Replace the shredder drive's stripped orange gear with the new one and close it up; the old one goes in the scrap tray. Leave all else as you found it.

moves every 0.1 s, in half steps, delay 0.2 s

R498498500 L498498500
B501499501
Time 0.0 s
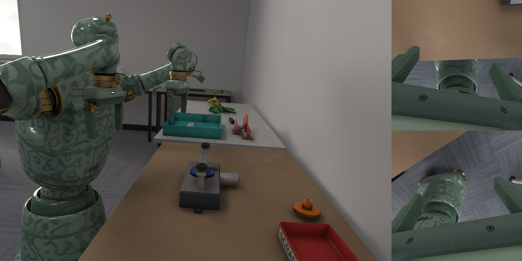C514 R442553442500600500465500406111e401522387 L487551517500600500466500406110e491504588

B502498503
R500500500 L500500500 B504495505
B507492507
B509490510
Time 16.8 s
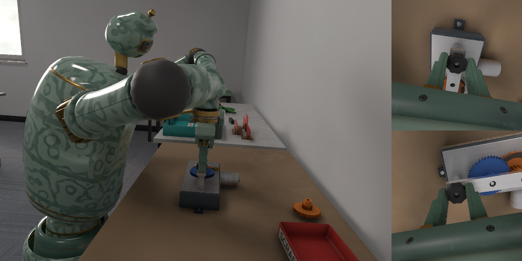C514 R510570428500600500492500600029e489513358 L514571478500600499600500494029e504498548

R496492499502390500500 L496490501502390500500
R496492499502390500500 L496490501502390500500
R496492499502390500500 L496490501502390500500
R496492499502390500500e492486499 L496490501502390500500
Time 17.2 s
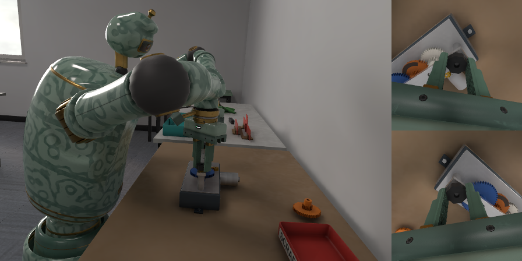C514 R510570428500600500421500562029e488511359 L514571478500600499572501569028e503497547

R496492499502388502500 L496490501502390500500
R496492499500390500500 L496490501502390500500
R498492498500390500500 L496490501502390500500
R498492498500390500500 L496490501502390500500e491486497
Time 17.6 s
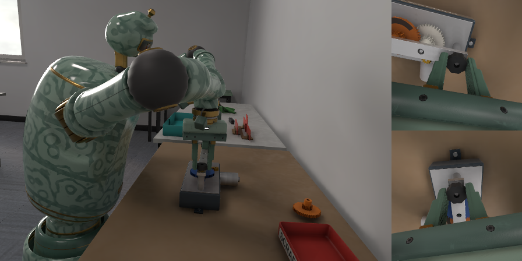C514 R510570428500600500400500493029e488509359 L514571478500600500508500600028e503496547

R498492498500390500500 L496490501502390500500e491484493
R498492498502390500500 L496490499502390500500
R498492498502394500500 L496490499502394500500
R498492498502408500500 L496490499500408500500
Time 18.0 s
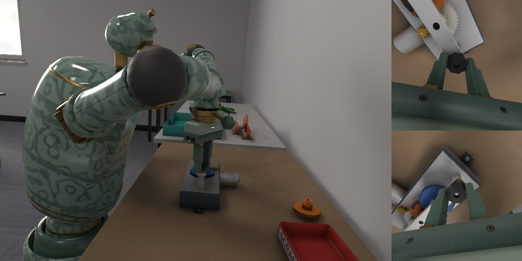C514 R510570428500600500446500416029e487508359 L514571478500600499424500566028e502495546

R498492500502430500500e495486505 L496490501500430500500
R498492500502460500500e494490499 L496490501500460500500
hold
hold
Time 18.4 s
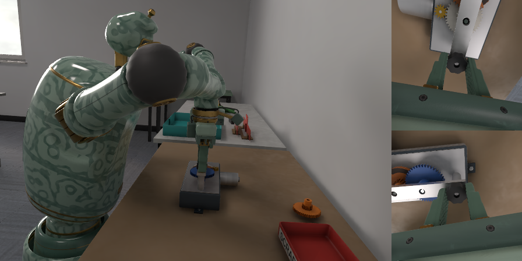C514 R510570428500600500511500401029e487507359 L514571478500600500400500503028e501494546

hold
R498492500500500500510 L498490498500500500510
R498492500500500500508 L498490498500500500507
L496492501
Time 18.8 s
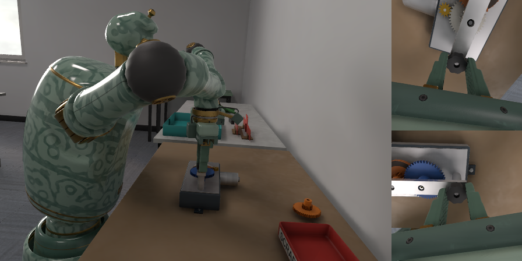C514 R510570428500600500517500401029e487506359 L514571478500600500400500497028e501494546

hold
R500500500500524500500 L498502502500526502500
R498502500500568500500 L498502500500570500500
R498502500500596500500 L498502500500598500500
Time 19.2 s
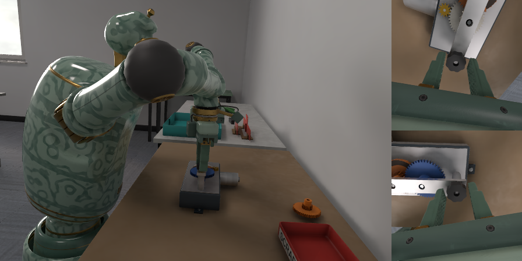C514 R510569428500600500517500401037e487506360 L514570478500600500400500497035e501493546

R498502498500604500500 L500504500500608500500
R498502500500606500500 L500502500500610500500
R498500500500608500500e500502500 L498500500500610500500
R498500500498606500500 L498498500500610500500
